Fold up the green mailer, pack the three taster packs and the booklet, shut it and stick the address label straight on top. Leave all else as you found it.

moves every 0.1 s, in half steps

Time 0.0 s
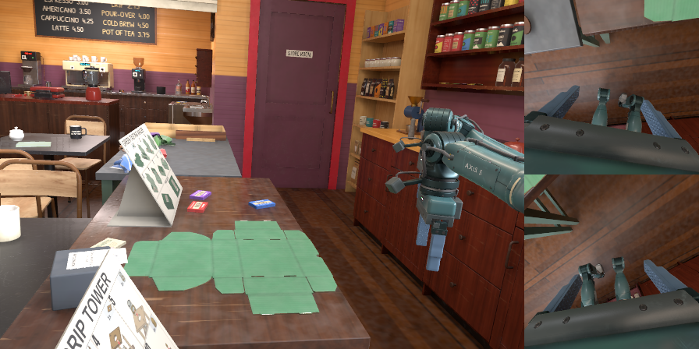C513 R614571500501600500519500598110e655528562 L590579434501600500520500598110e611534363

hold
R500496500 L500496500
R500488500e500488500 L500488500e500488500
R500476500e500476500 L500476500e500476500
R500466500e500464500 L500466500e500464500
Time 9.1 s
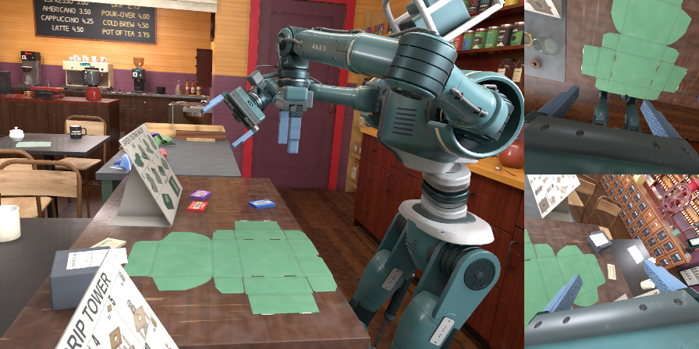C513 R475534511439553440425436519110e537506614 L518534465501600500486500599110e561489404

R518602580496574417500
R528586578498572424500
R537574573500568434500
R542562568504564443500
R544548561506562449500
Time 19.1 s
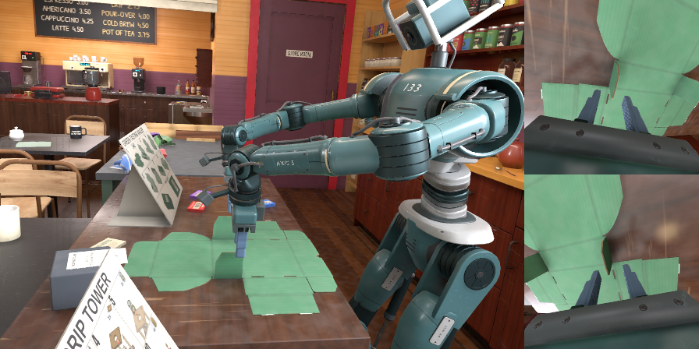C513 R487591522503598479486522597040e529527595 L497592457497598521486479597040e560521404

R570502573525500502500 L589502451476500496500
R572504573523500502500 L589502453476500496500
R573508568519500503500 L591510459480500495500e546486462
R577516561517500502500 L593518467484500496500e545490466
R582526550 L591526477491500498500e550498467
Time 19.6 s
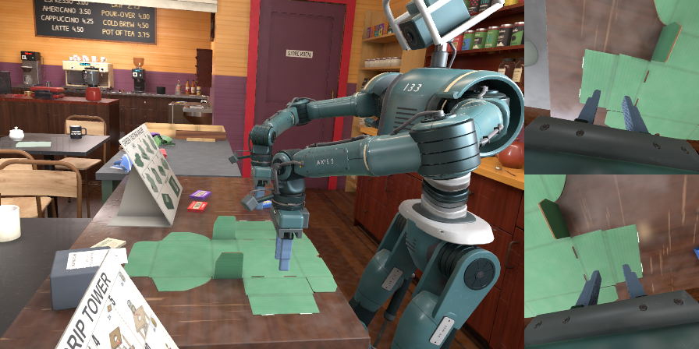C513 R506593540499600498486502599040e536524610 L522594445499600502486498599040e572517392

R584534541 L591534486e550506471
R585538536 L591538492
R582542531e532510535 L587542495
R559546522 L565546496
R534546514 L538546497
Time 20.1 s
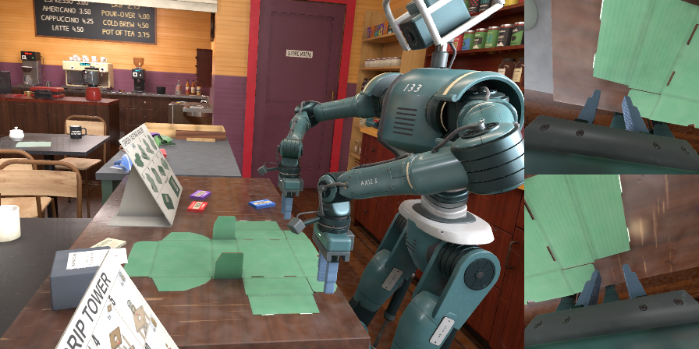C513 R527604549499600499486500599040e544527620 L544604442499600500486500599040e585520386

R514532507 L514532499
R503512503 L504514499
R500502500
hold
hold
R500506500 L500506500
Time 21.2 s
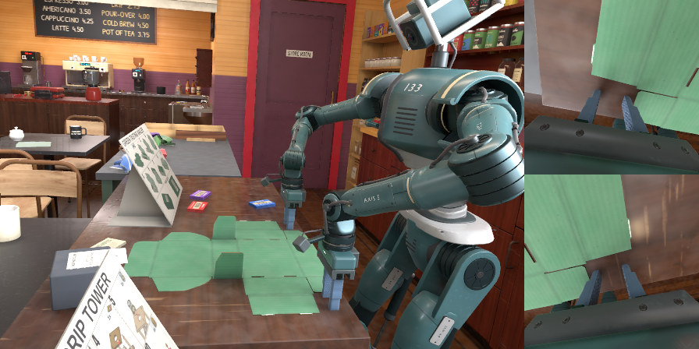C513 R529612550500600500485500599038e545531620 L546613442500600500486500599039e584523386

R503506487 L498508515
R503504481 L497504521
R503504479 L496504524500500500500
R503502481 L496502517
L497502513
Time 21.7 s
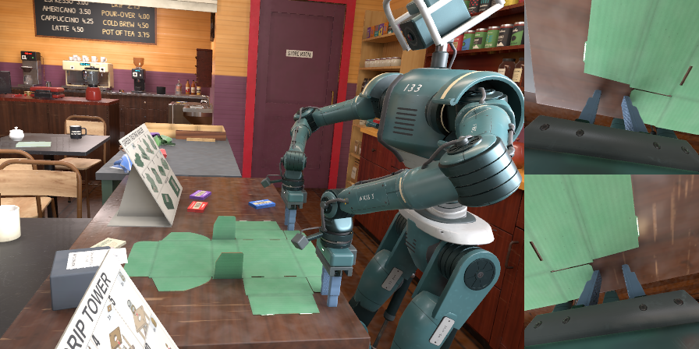C513 R530611547500600501485499599038e544532617 L546612445500600499486501599037e581524388

L497500511
hold
hold
R501484487 L498484515
R502466483 L496468517
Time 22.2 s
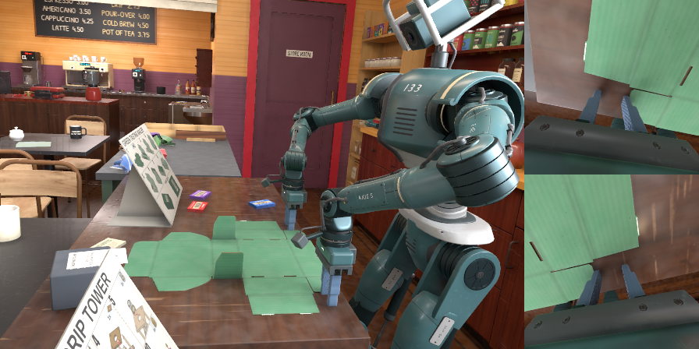C513 R530611547500600502486498599037e543532617 L546612445501600498485502599037e581524388

R502456477 L495458522
R505458472 L497458528
R506462468 L496462532
R506468468 L496468532
R502472477494500500500 L498472523506502500500
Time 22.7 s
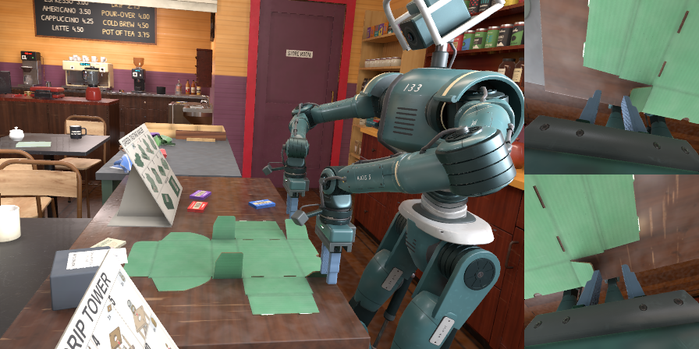C513 R530599543500600501486499599037e541529615 L545601450500600498485502599037e579521388

R500478494491500498500 L500478506509502502500
R498496517483500498500 L504496483517500502500
R497516530477500498500 L505516472524500504500
R501534506474500496500 L501534496526500504500
R503542472476500496500 L495542528524500504500
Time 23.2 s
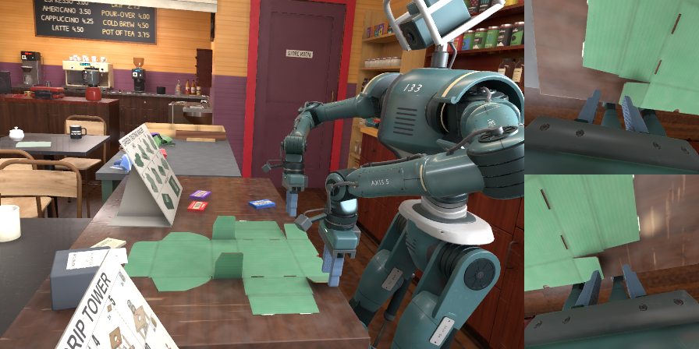C513 R530601545502599485486515598040e548528624 L546602448498599515486485598040e589520384

R505544462481500497500 L491542537519500503500
R504538468485500498500e497518488 L495538530513500503500e485514508
R505524478 L498522523507500502500
R504508483 L497508519
R501496481 L497496519
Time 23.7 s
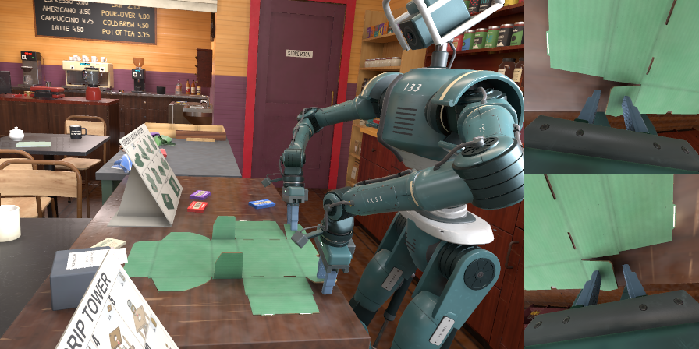C513 R532608537504597474486526596040e547533621 L544610456496597525486475596040e586524386

R502488477498500500500 L495488522502500500500
R502474477492500500500 L495474522509500502500
R503462479487500497500 L497462521515500502500
R507456469481500497500 L495456530519500503500
R506458459477500498500 L493458539521500503500
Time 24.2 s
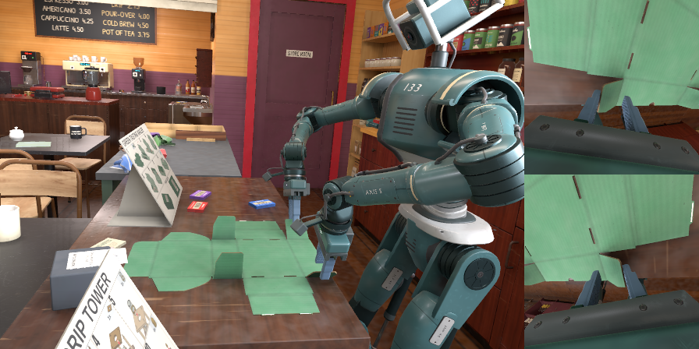C513 R532601530505594466487535593040e547532621 L543602462495594534486466593040e586523386

R507468453477500498500 L493466547522500505500
R506480451481500497500 L492478549519500503500
R508492451 L492490549513502501500
R508500451e475512465 L492500549
R507510453e474514461 L493510547
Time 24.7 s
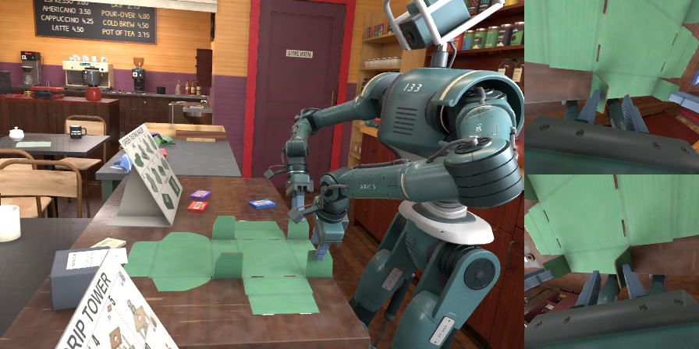C513 R534596517507589454487546588040e544534616 L541597475493588546488453587040e582525388

R505516455e478518462 L493518545e459514525
R505524462e485522467 L495524538
R505528470e491520471 L495526530
R505528478 L495528522
R502526485 L498526515
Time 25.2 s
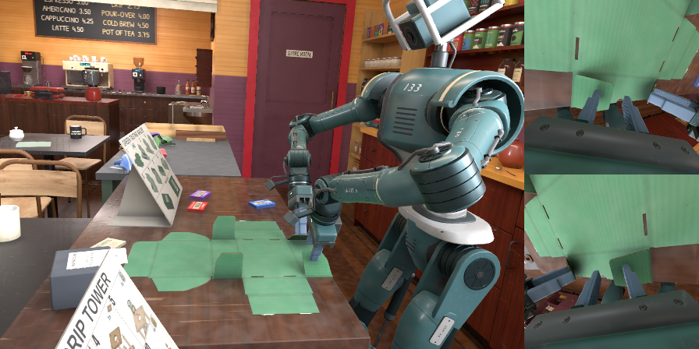C513 R536602508507589454487547588040e540539607 L540603485494588546487453587040e573530394

R502520491 L498520509
R501512496 L499512504
hold
R499496502 L500498498
R497478513 L503478487
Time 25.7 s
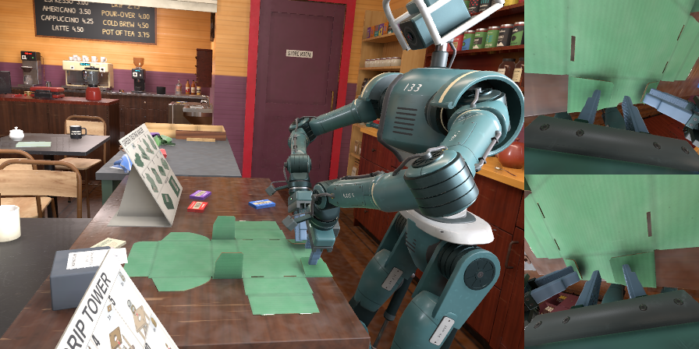C513 R536604507507588454488547588040e540541606 L540605486494588547487453587039e573531395

R496462526 L505460472
R494458543 L508458457
R493464555502500500500 L510466448498500500500
R491468556515500502500 L508472451485500498500
R487468547530500505500 L507474461472500495500
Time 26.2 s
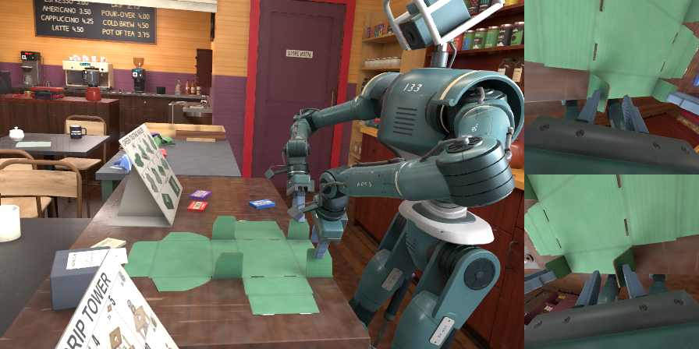C513 R534594518506590458487543589040e543533616 L542596475494590543487457589040e581524388

R474468535536500505500 L502476468466498496500
R457468525536500505500e461464460 L503478472465498500500
R428470510534500506500e453460444 L503482481467498508500
R404472495532500504500 L501484487471496516500e471486516
R392476488528500503500 L498488492475496523500e473488515
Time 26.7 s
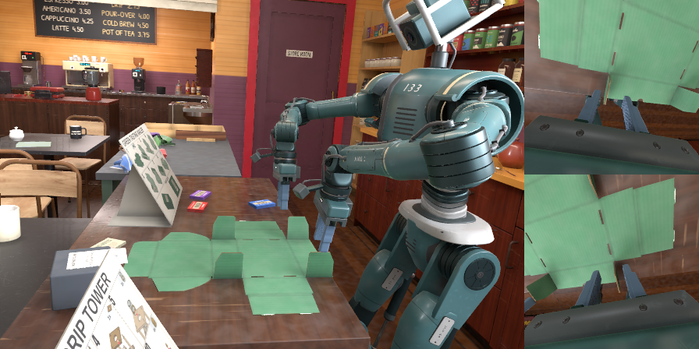C513 R519587524502599488485512598040e532524604 L543590468488598514486485598040e574519391

R391480486523500502500 L497488497476498527500e472500519
R393492483516500498500 L498488500478498526500e469506524
R390502480507500494500 L498488500480496526500
R391508478502500493500 L498492500487498516500
R402510479500500494500 L500496500495500505500
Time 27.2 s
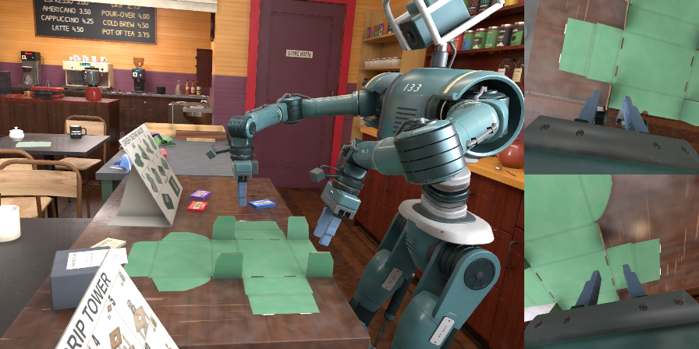C513 R490585519506600501485500599040e525521583 L542587468467594496486500599040e567520397

R439508486
R474504494
L500500502500500500500
hold
hold
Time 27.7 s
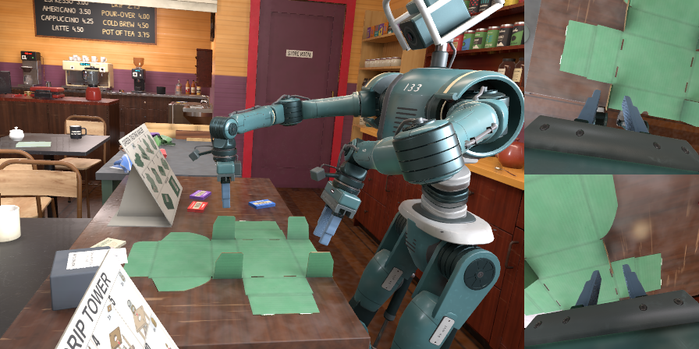C513 R482586517507600501485500599040e524522576 L542587468466594495486500599040e567520397

hold
hold
R499524496501500498500 L498524500496500516500
R499548494501500496500 L496548501494500532500
R498560492502500493500 L499558502493500539500
R498556492502500493500 L499554502495500538500e498560525
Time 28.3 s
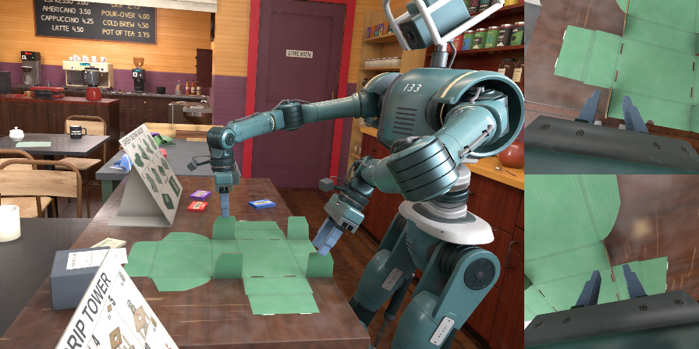C513 R481594516510599502485500599040e524526572 L541595468450586492485501599040e566529400

R500556490500500494500 L499554502495500538500
R498550492501500496500 L499548502495500536500
R499532494 L499530502496500524500
hold
L500500500500500502500
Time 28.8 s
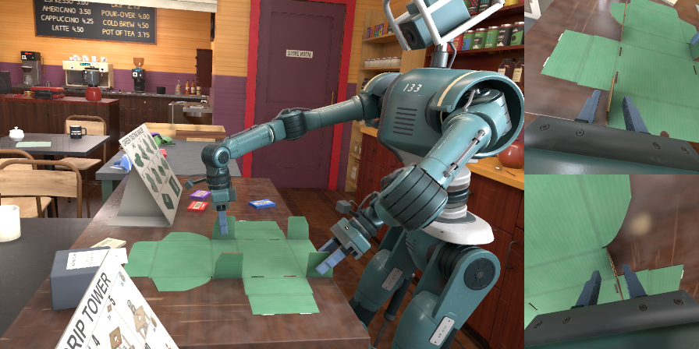C513 R481605514514599503485499599040e526531564 L541605469430571489485500599040e567540405

hold
L500500500
R500500500500500500460 L500500500500500500460
hold
L500500500
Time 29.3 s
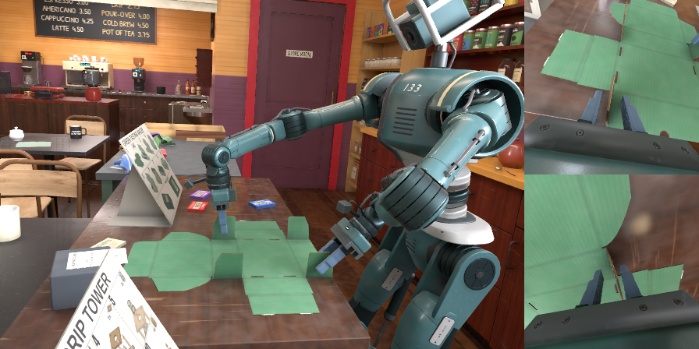C513 R481604514513599503485499599027e526531564 L541605469430571489485500599029e567541405

hold
hold
hold
R499500502500500500500
hold
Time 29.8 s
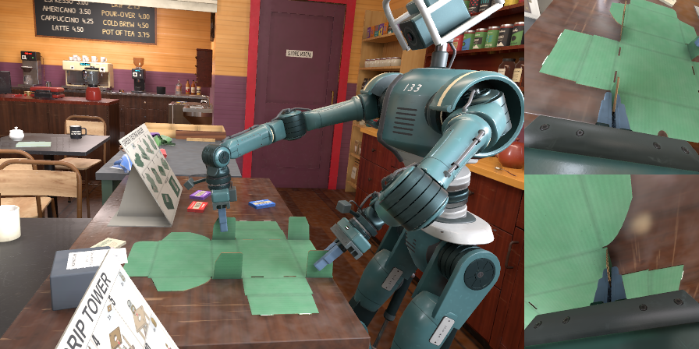C513 R482604514514599502485500599002e526531564 L541605469430571490485500599002e567540405

R499500502500500502500 L500500498499500496500
R499498502500500508500 L496498499502500483500
R500496500498500517500e495488536 L492494502505498470500e491464490
R502494500497498521500 L490492500505498464500e489456488
R504496501497498519500 L490494500505500462500e491456488
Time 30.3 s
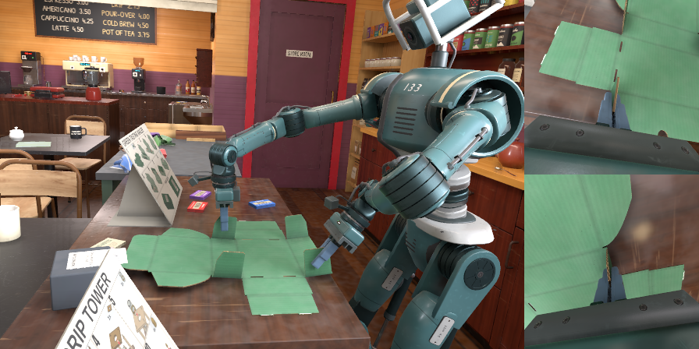C513 R482604514504600501485500599002e525529571 L540604469444582491485500599002e565534402

R506496500497500519500 L489496499507500461500e493458489
R506496500495500522500 L489496499507500461500
R506496500495498522500 L489496499507500461500
R506498500497498519500 L489496499507498461500
R506498500497498519500 L489498499507498461500
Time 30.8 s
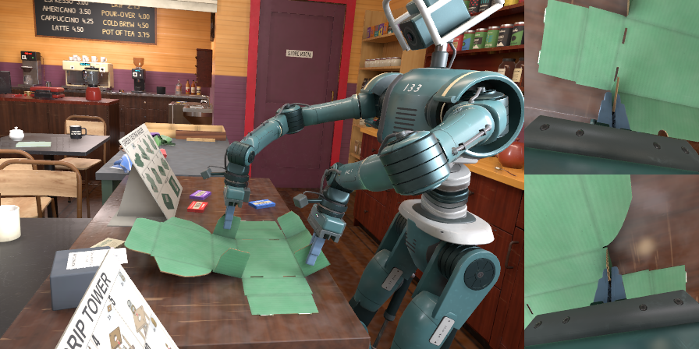C513 R483602514485599498486500599002e526528580 L537603468476597496486501599002e563524401

R506498500497498521500 L489500499507498461500
R508498500497498521500 L489500499507500461500
R508498500495498522500 L487500497507500463500
R506498500495498522500 L487502497507498463500
R506500500497498521500 L489502499505498462500
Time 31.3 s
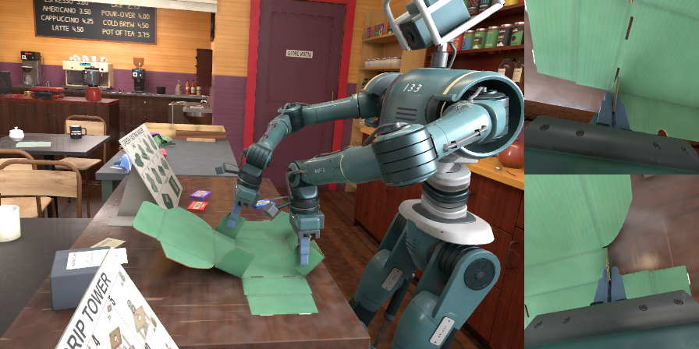C513 R485601514466594495486500599002e527528586 L533603468512599502485500599002e560523404

R508500500497498519500 L490502500507500461500
R508500500497498519500 L489504499507500461500
R508500500497498521500e502500510 L489506499507500463500
R506500500497500519500e502500508 L489504499506500466500
R504502501499498511500 L494502500503498479500
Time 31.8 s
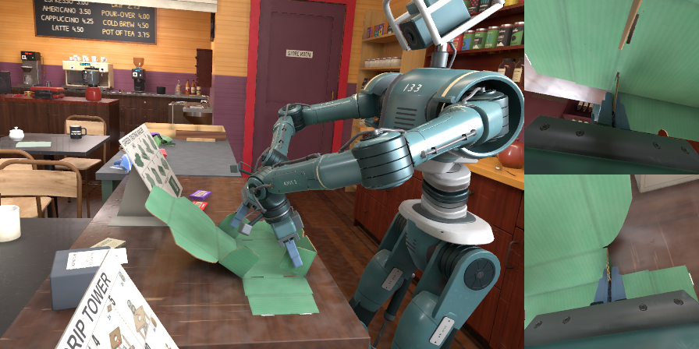C513 R487600514449586492486500599002e528529590 L530604467545589506486500599002e554527413

hold
R500502500500500502500
hold
hold
L500500498501500498538
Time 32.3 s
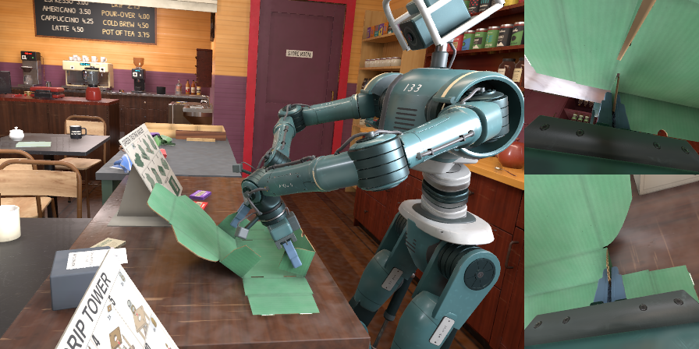C513 R487600515448585492486500599002e528529590 L530604468547588507485500599002e553528414

L497498495500500500500
L477490491497500513500e499480494
L456482488495500528500
L441478488494500534500
L436480491495500536500
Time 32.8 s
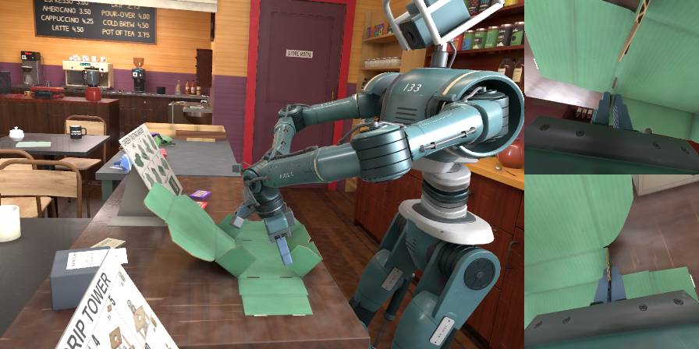C513 R487600515448585492486501599002e528529590 L522601465532594505485500599013e554523412

L439488488496500532500
L437494489495500530500
L436500491494500526500
L436504493496500526500e490492511
L436506493496500526500
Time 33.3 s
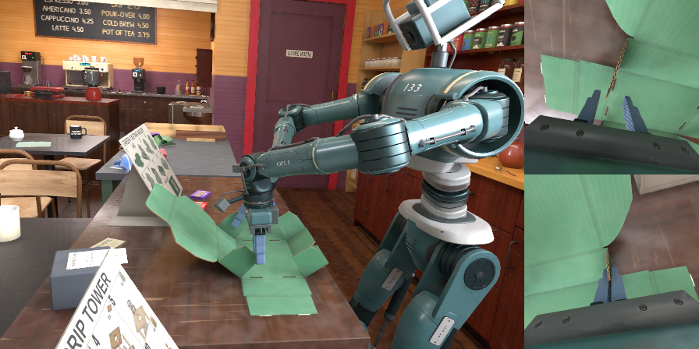C513 R488600514448585492486501599002e528529590 L505600463506600501485500599040e553521412

L442506492495500522500
L464504495498500515500
L485502498
hold
L500500500
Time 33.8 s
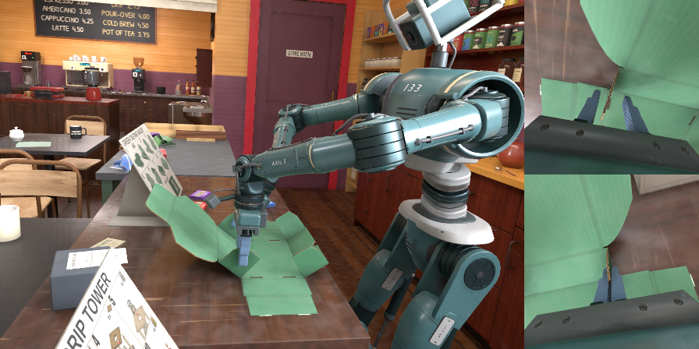C513 R488600514448585492486501599002e528529590 L497601462495600499485500599040e552521414

hold
hold
L498500499501500496460
L493500498502502493500
L493500498500502494500
hold
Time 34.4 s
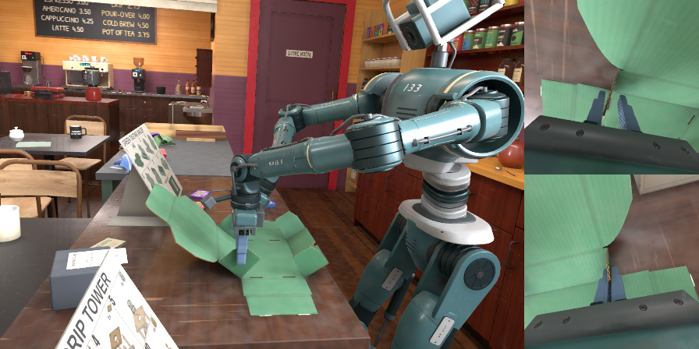C513 R488600514448585492486501599002e528529590 L496601462498600500486500599019e551521415

L500500500500500500500
hold
hold
R500502500500498502538
hold
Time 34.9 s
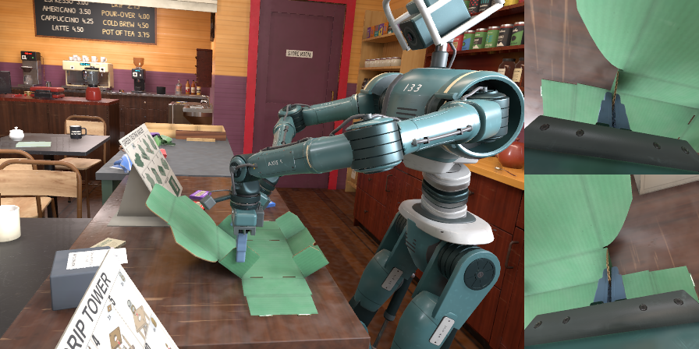C513 R488600514448585492485501599004e528529590 L496601462498600500486500599002e551521415

hold
R498500500
hold
hold
R507500502
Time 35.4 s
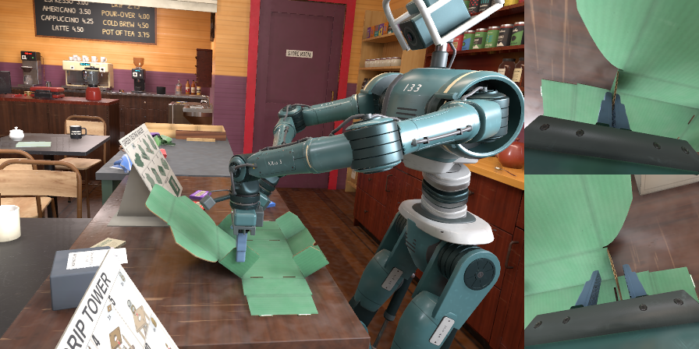C513 R487600515447585491485501599040e528529590 L496600462499600500486500599002e551521415

R542496510501502498500
R581492517501502496500
R597490519
R596494519500502500500e509508518
R584498516500502506500e508514508
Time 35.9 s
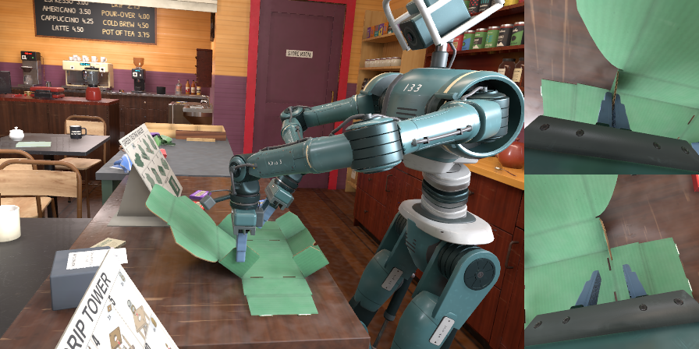C513 R507599519449586492486500599040e530531596 L496601462499600500486500599002e551521415

R573502511500500515500e509524502
R562506507498500523500e508532492
R555508505497500528500
R552508503495500530500
R549508504495500528500
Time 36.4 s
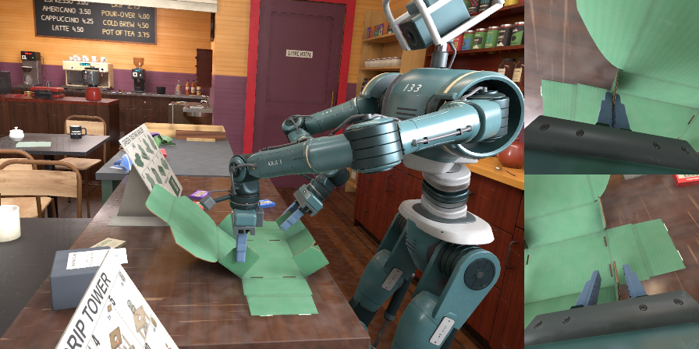C513 R523600521432573491487500599040e533540593 L496601462499600500486500599002e551521415

R531504501496498517500
hold
R500500500
hold
R500500500500500500460
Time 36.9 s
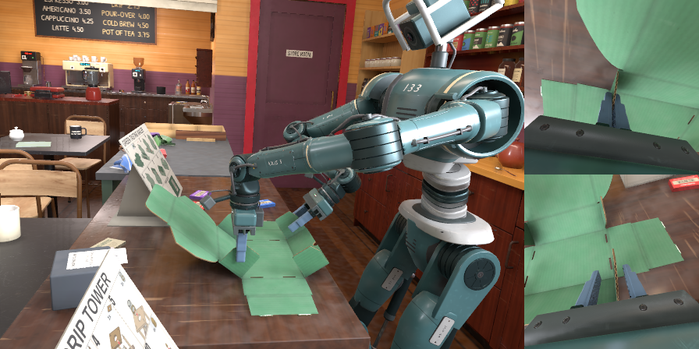C513 R527600521427567489486500599040e534544592 L496601462499600500486500599002e551521415

hold
hold
hold
hold
hold
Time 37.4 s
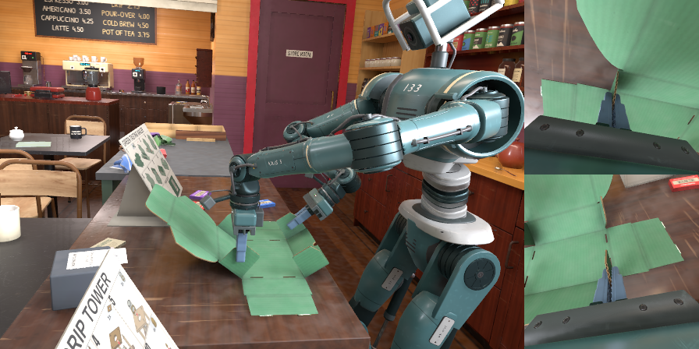C513 R528600521427567489486501599003e534544592 L496601462499600500486500599002e551521415

hold
hold
R496500501502502500500
R491502498505502486500e493486498
R486502495507504471500e489474505
R484502496508504465500e490472509
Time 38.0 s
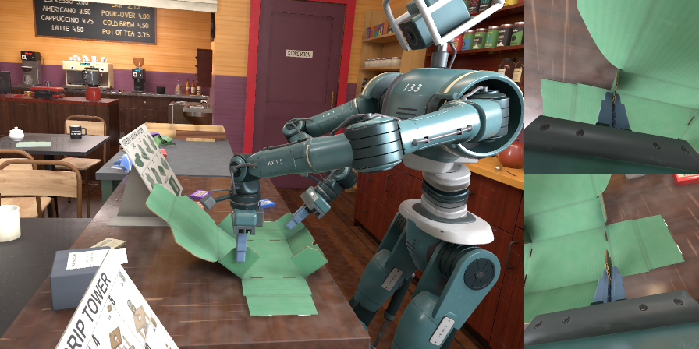C513 R527600520435575490485500599002e533540593 L496600462498600500486500599002e551521415

R485504498508504465500e492476508 L502502500500500502500
R485504500506504466500e492474508 L506502500497500513500
R485504500507504463500 L511500501495500528500
R485506500508502465500 L513502501496502534500
R485506500508502465500 L515502500496502534500
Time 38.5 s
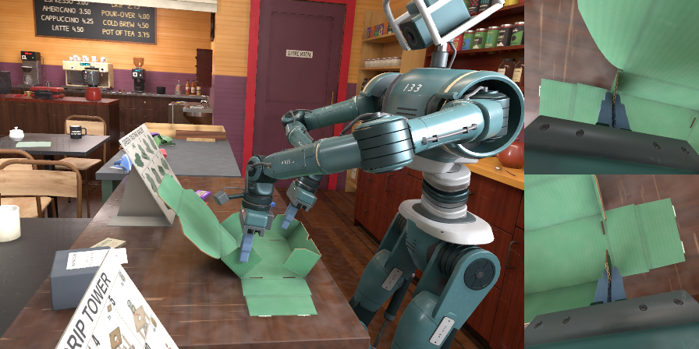C513 R523601519463593494485501599002e531533596 L498600462481598497486500599002e554520410

R485506500508502465500 L515504500494500532500
R488508501508502465500 L515504500494500532500e516502482
R488508501508502465500 L513506501494500532500
R490508500510502465500 L513508501494500532500
R489510499509502463500 L513508501494502532500
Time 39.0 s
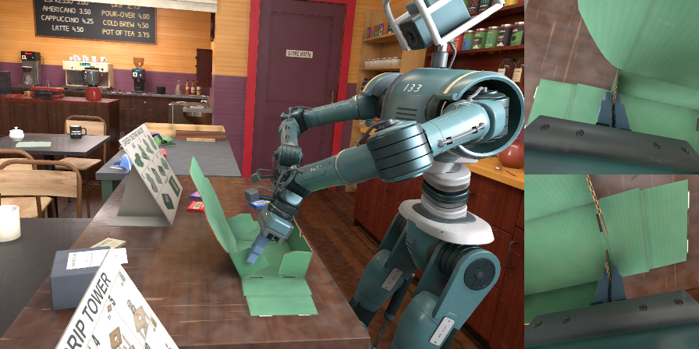C513 R520603519496600498486501599002e530532594 L502601462451587493485500599002e559522405

R491510498508502465500 L513510501494502532500
R496506499505502480500 L510510500494500532500
L510512500494500532500
R500500500502500500500 L508512500494502532500e509534504
Re497492495 L508512500495502530500e506532509
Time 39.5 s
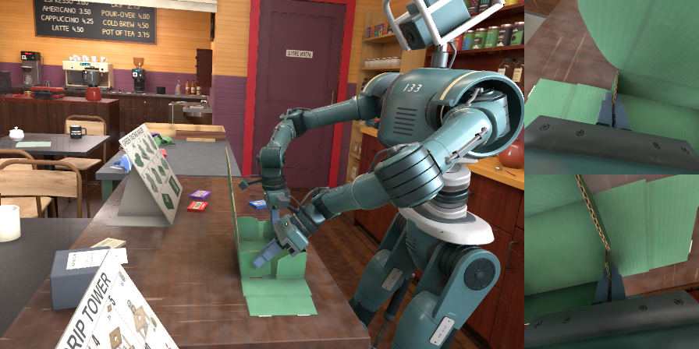C513 R518604519512599501487501599002e529533590 L505603463426567490486500599002e563532403

L504508501496500517500
hold
L500504500498500500500
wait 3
L500510500
L500514500
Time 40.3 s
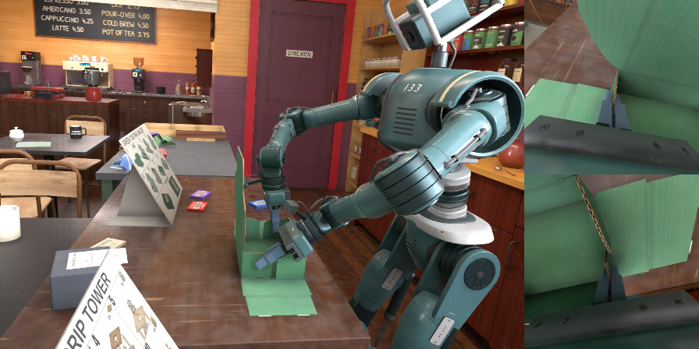C513 R518604519512599501487501599002e529532590 L505604463421560489486500599002e564534404

L500518500
hold
hold
L500520498
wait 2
R500500500502500500510
R498492500500500500507
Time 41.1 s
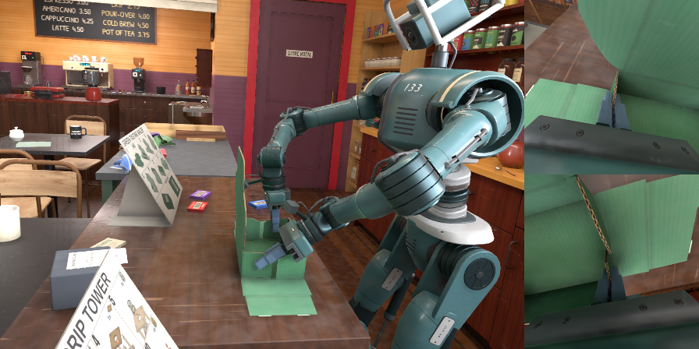C513 R519604519511599501487501599006e529532590 L506604463420560489486500599002e564535404

R497456503
R492422508500500502500
R476432535500500508500
R461462565500500515500
R456494587500500515500
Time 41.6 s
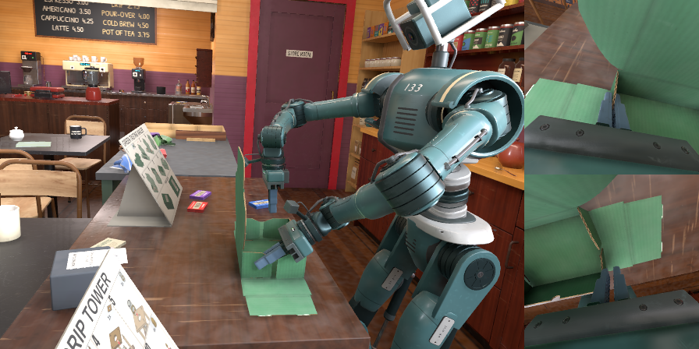C513 R514590527504600500487500599009e530525599 L506604463420560489486500599002e564535404

R458512595499500513500e536488578
R461526598500500508500e539490573
R463534598500500506500
R467538593
R473542583
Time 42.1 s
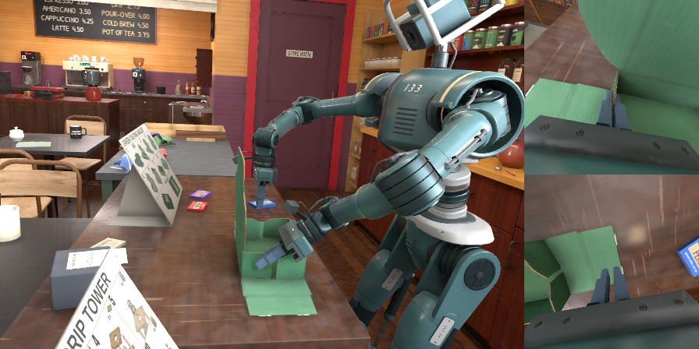C513 R504597553496600499487500599009e541523618 L506604463420560489486500599002e564535404

R483548556501500496500
R491552529502500493500
R496536507502500493500
R498516500
L500518498
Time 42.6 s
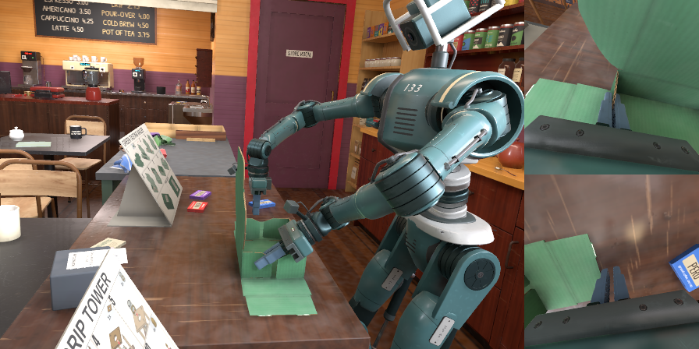C513 R502606560500600500487500599009e543527619 L506604463421560489486500599002e564535404

hold
L500520498
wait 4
R498502499
hold
hold
hold
R495516497
R495530495500498500500
